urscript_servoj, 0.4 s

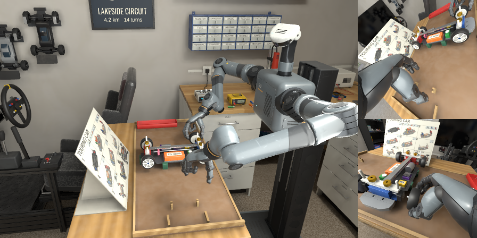R joints 61 81 -93 141 12 -40 120, 453 -61 73, -1 49 -87, 100 2 0, 55, tips 16 12 124, 27 84 125, 6 83 124, -14 42 56. L joints 37 106 -54 98 -43 45 123, 512 374 147, 0 0 -100, -74 68 0, 73, tips 17 -2 123, 28 -91 125, 6 -92 124, -13 -40 66. Torso joints 654. Base. Camera 670 1166 737, -10 -91 -41, -99 10 1
servoj([1.0712, 1.4125, -1.6315, 2.4538, 0.2125, -0.7000, 2.0945]) # right
rq_move(110) # right
set_thumb([0.016, 0.012, 0.124]) # right
set_index([0.027, 0.084, 0.125]) # right
set_middle([0.006, 0.083, 0.124]) # right
set_ring([-0.014, 0.042, 0.056]) # right
servoj([0.6382, 1.8551, -0.9415, 1.7151, -0.7584, 0.7862, 2.1552]) # left
rq_move(60) # left
set_thumb([0.017, -0.002, 0.123]) # left
set_index([0.028, -0.091, 0.125]) # left
set_middle([0.006, -0.092, 0.124]) # left
set_ring([-0.013, -0.040, 0.066]) # left
set_torso([0.654])
set_base([0.000, 0.000, 0.0000])

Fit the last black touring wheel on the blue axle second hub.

servoj([1.0657, 1.3895, -1.6323, 2.4472, 0.2051, -0.7118, 2.1004]) # right
rq_move(148) # right
set_thumb([0.022, 0.055, 0.111]) # right
set_index([0.025, 0.062, 0.121]) # right
set_middle([0.006, 0.060, 0.118]) # right
set_ring([-0.013, 0.043, 0.056]) # right
servoj([0.6371, 1.8539, -0.9423, 1.7142, -0.7578, 0.7857, 2.1535]) # left
rq_move(59) # left
set_thumb([0.017, -0.001, 0.123]) # left
set_index([0.028, -0.092, 0.125]) # left
set_middle([0.006, -0.093, 0.124]) # left
set_base([0.000, 0.000, -0.0003])
